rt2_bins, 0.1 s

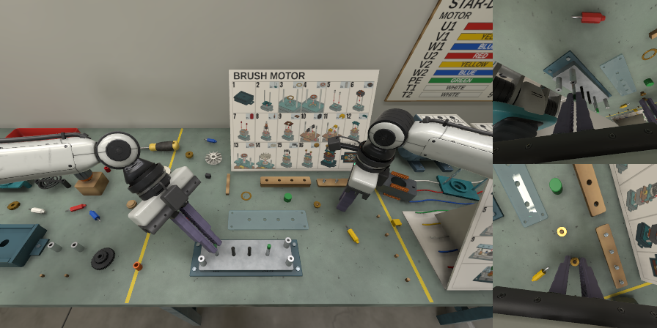R 462 -270 19, 0 0 -100, 87 -50 0, 20. L 324 72 77, -32 -56 -76, 87 -50 0, 6. Base. Head 0 48. Camera 149 0 528, 67 0 -74, 0 -100 0

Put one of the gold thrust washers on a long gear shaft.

0 128 128 128 128 128 128 254 128 128 127 128 128 128 218 128 128 128 128 128
